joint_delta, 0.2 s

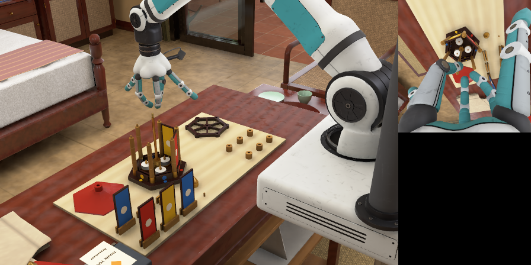R joints 6 44 79 -2 58 -112, 673 -73 272, -1 -3 -100, -30 95 -3, 22, tips 0 -19 147, 109 -35 133, 11 15 147, -11 15 147, -111 -36 131. Torso joints 759. Base. Camera -240 844 875, 56 -68 -49, -78 -62 -4

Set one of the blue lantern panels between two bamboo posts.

R474479536504487435499i504499496m500500500r500500500l498499498 B500500500
